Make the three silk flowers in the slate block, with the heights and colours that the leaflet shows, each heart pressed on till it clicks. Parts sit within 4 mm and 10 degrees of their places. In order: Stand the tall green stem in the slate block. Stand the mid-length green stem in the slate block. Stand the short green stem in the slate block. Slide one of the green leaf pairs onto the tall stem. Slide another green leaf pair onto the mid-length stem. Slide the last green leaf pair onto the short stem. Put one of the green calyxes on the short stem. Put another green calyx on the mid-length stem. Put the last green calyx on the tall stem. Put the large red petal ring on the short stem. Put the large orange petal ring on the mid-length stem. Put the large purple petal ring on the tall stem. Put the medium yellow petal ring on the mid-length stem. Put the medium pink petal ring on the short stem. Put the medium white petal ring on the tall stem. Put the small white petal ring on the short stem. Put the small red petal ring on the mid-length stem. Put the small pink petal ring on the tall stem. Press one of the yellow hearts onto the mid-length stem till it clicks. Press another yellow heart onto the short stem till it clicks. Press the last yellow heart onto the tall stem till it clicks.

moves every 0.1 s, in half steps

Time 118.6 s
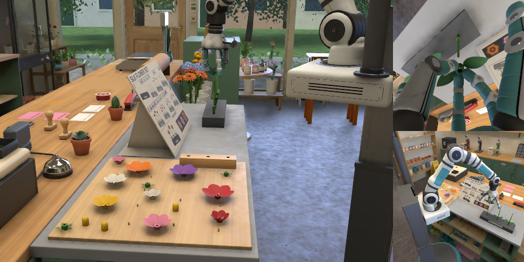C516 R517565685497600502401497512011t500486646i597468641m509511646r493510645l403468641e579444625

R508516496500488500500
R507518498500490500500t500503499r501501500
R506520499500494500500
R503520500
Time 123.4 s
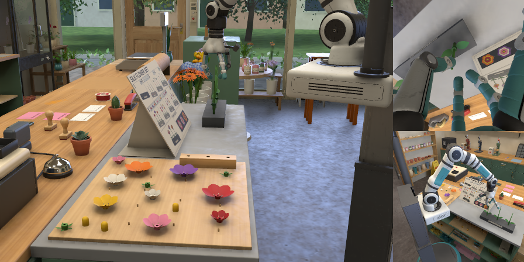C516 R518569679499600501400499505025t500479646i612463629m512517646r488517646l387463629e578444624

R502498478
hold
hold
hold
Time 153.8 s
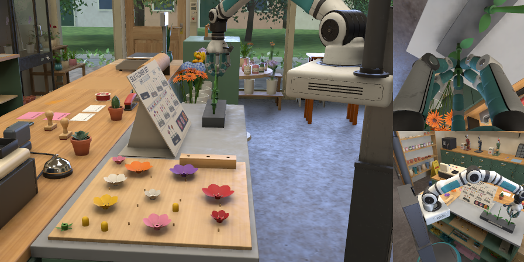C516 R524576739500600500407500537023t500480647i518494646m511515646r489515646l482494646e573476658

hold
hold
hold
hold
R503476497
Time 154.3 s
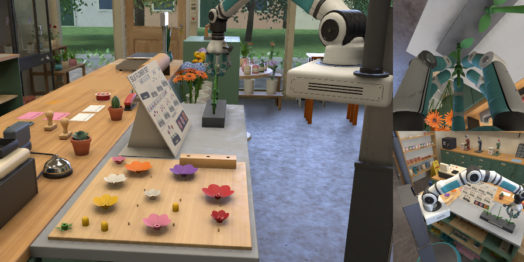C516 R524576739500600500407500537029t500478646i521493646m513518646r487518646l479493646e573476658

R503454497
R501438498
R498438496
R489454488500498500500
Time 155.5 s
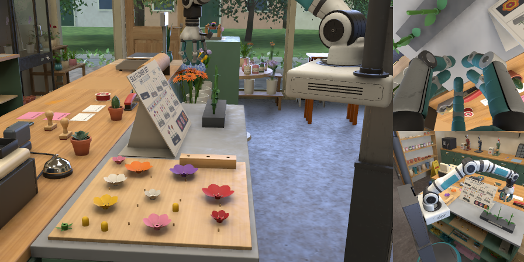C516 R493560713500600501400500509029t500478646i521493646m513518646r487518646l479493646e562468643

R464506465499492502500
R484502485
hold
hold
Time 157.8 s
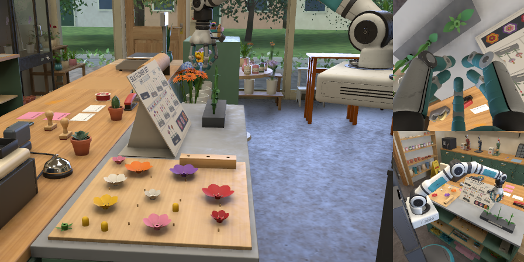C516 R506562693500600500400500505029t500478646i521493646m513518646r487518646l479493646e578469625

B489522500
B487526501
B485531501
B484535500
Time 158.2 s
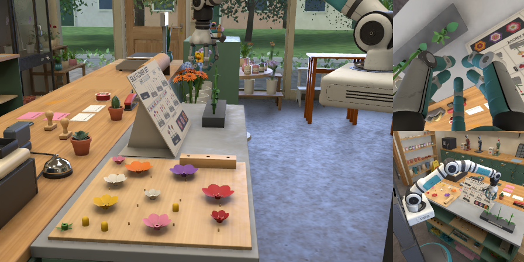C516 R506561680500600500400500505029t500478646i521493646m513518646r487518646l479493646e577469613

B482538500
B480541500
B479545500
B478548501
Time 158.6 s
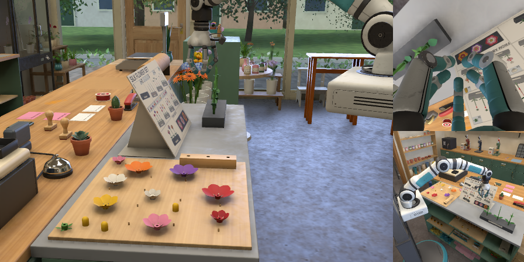C516 R504561660500600500400500505029t500478646i521493646m513518646r487518646l479493646e576468593

B477550501
B475553501
B474555500
B474556500
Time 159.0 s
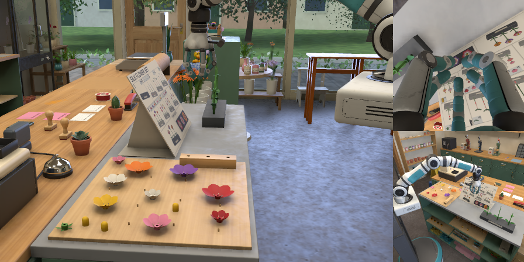C516 R502561634500600500400500505029t500478646i521493646m513518646r487518646l479493646e574469568

B473557501
B473558501
B473558500
B473558500
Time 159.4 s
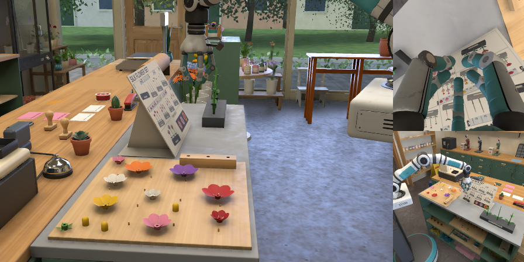C516 R499561607500600500400500505029t500478646i521493646m513518646r487518646l479493646e572469540

B472558501
B473557501
B474556501
B475554500
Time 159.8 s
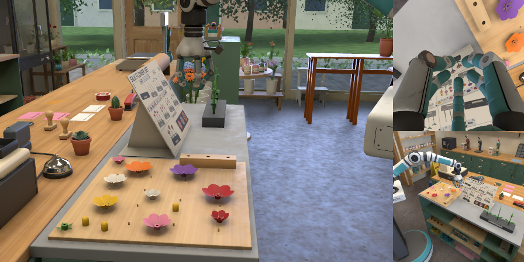C516 R497561579500600500400500505029t500478646i521493646m513518646r487518646l479493646e569469513

B475552500
B476550501
B477548501
B479545500
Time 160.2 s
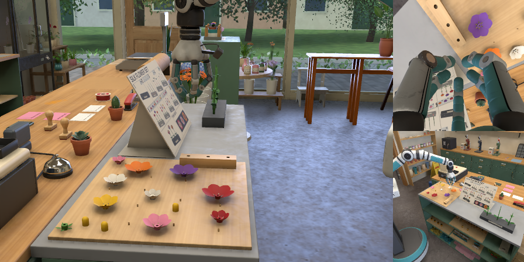C516 R495561554500600500400500505029t500478646i521493646m513518646r487518646l479493646e568469488

B481542500
B482538501
B484535501
B486531500
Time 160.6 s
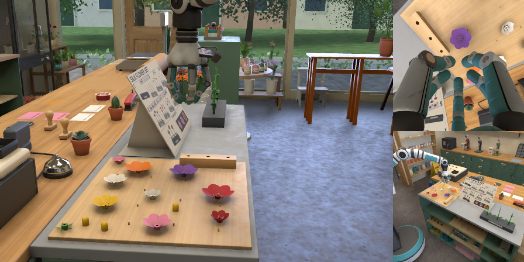C516 R494561535500600500400500504029t500478646i521493646m513518646r487518646l479493646e566469470

B487527500
B489522500
B492517500
B494513500
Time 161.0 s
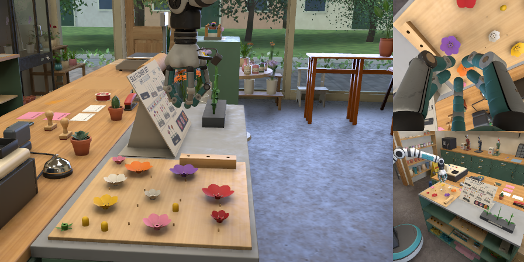C516 R493561524500600500400500504029t500478646i521493646m513518646r487518646l479493646e565469459

B496509500
hold
B501506500
B504517500
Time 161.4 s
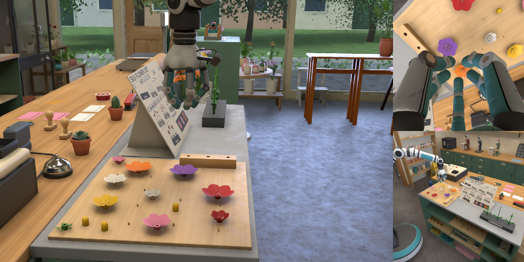C516 R492561522500600500400500504029t500478646i521493646m513518646r487518646l479493646e565469455

B508532500
B512544500
B514553500
B515557500
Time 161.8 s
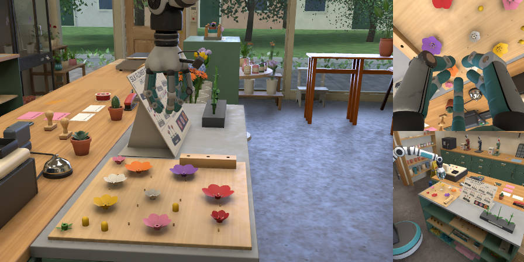C516 R480561508500600500400500504029t500478646i521493646m513518646r487518646l479493646e552469442

B515556500
B514551500
B511543500
B508532500
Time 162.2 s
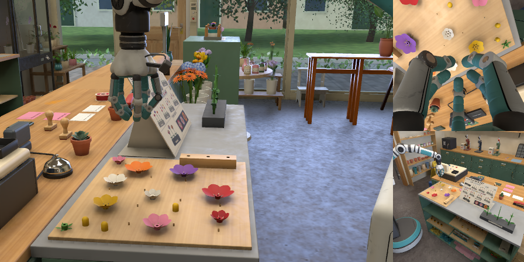C516 R463561491500600500400500504029t500478646i521493646m513518646r487518646l479493646e536469426

B505519500
hold
hold
hold
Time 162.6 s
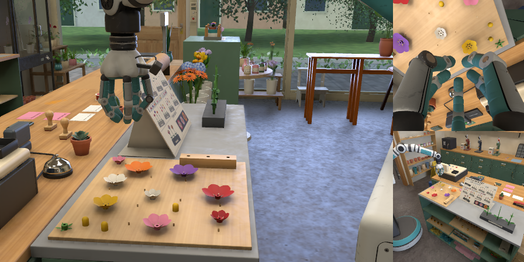C516 R461561488500600500400500505029t500478646i521493646m513518646r487518646l479493646e533469422

hold
hold
hold
hold
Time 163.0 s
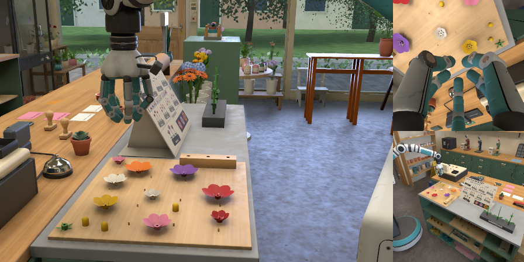C516 R460561488500600500400500505029t500478646i521493646m513518646r487518646l479493646e533469422

hold
R494506492
R480518481500496500500
R460542467500492500500
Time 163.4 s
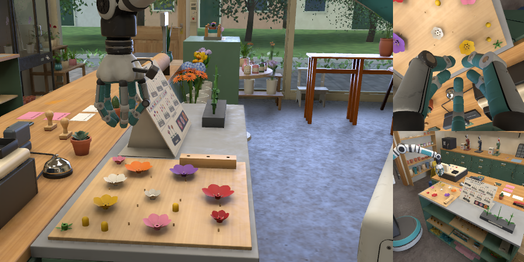C516 R457564486500600500400500503029t500478646i521493646m513518646r487518646l479493646e531470422

R443564456500488500500
R433582446500482500500
R429586442502476501500
R427590441502476501500
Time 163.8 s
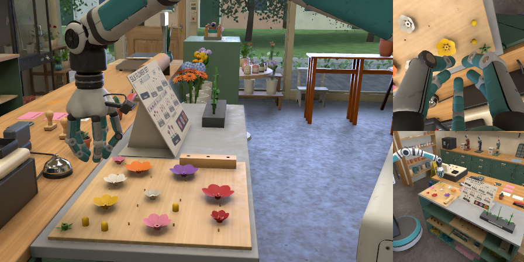C516 R442582474500600500401500488029t500478646i521493646m513518646r487518646l479493646e522481420

R429590442499476502500
R433588446499480502500
R441580455500484503500
R458562466500488503500
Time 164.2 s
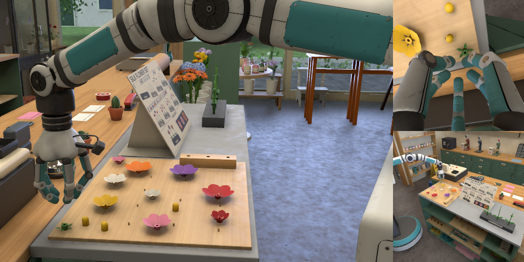C516 R428601463500600500403500474029t500478646i521493646m513518646r487518646l479493646e512501416

R476540478
R492516491
hold
hold
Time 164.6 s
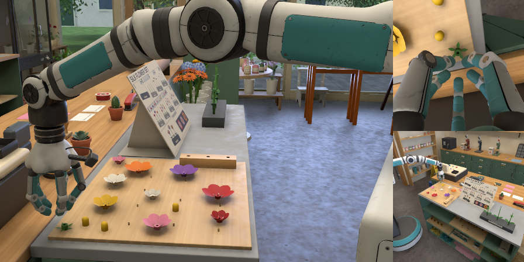C516 R425604461500600500404500473029t500478646i521493646m513518646r487518646l479493646e510507415

hold
R508502499t500501500i499500500m499499500r501499500l501500500
R514506499500502500500t500504500i496501500m497497500r502497500l504501500
R518508497500504500500
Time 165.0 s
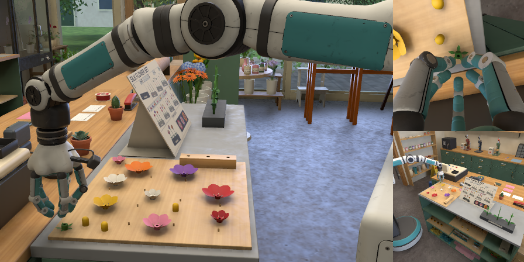C516 R427606461500600500403500474025t500480646i519494646m512516647r488517646l481493646e510506415

R517508495500506500500t500501500i500499500m499500500r500499500l500501500
R514510496500506500500t500507497i490503495m493491495r507491495l510504495
R510516498500504500500t500501500i499500500m499499500r501499500l501500500
R507522501t500503499i496502498m498496498r503497498l504501498
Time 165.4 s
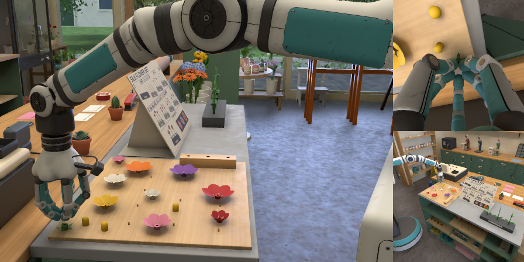C516 R429609460500600500403500477014t500484645i514495644m508512645r491512645l486495645e511504415

R504528501t500509495i488504493m493489493r507490493l512504493
R503526500t500499501i502500501m501501501r499501501l499500501
R503520500t500504498i495502497m496495497r504495497l506502497
Rt500495503i506498504m504506504r496505504l494498504
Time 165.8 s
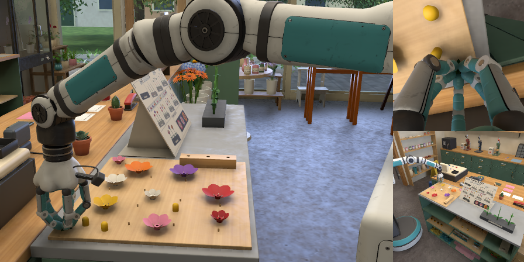C516 R429614460500600500403500477009t500486644i512496643m507510644r493510643l489496643e510508415

Rt500496502i505499504l495498503
Rt500495503i506498505m504506504l493498504
Rt500498501i505498503m504505503
R503502500i502499501m502503501l498499501
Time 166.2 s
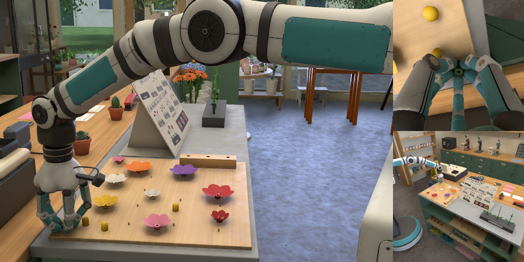C516 R429614460500600500403500477019t500482647i516495647m510514647r490514646l483494647e510508415

Rt500504500i497501500m498497500r502498500l504501500
Rt500506500i495502500m497496500r503496500l505502500
R503500500i494502500l506502500
Rt500506499i493502499m496495499r503496500l506502499
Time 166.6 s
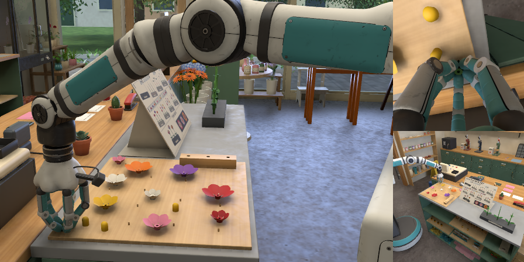C516 R429614460500600500403500477012t500487647i514495648m509512647r492511647l486496648e510508415

Rt500503499i493503498m496495499r503495499l507502499
Rt500501499i492503498m499498499r501499499l502501499
Rt500504498i495502497m497496497r502497498l505502497
Rt500507496i490503494m494493494r505493495l509503494
Rt500508496i490503494m494492495r506492495l511503494
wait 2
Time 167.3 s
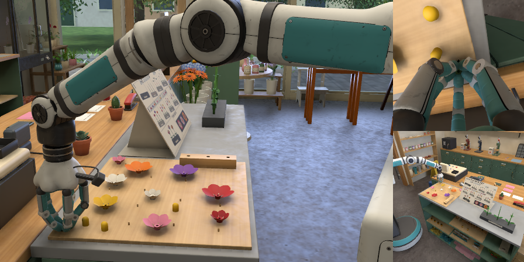C516 R429614460500600500403500477009t500488647i512496648m508510647r493510647l488496647e510509415

R503480500r505493496
R504454501500502500500l509503495
R512422507502506501500
R529404516500510500500
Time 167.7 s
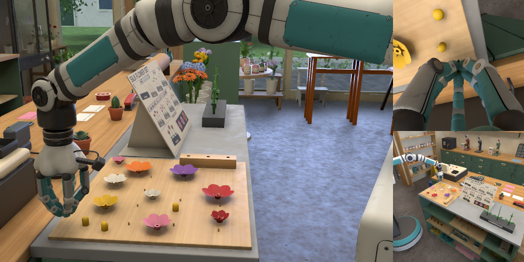C516 R430603461500600500402500480009t500488647i512496648m507510647r493510647l488496647e511500415

R552398532500516500500
R571402545500524500500
R585410554498528499500
R593420557498532499500
